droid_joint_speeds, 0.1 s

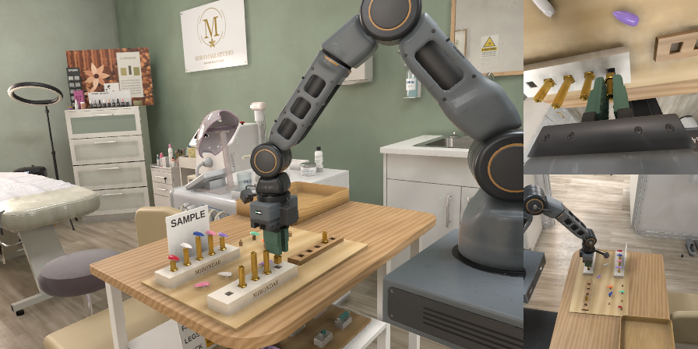R joints -24 30 114 0 37 21, 437 171 79, -1 0 -100, 6 -100 0, 10. Torso joints 518. Base. Camera -126 741 391, 71 -68 -19, -70 -71 -5

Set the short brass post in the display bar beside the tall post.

[0.00, 0.05, 0.00, 0.00, -0.06, 0.00, 1.00, 0.000, 0.000, 0.000, 0.00]
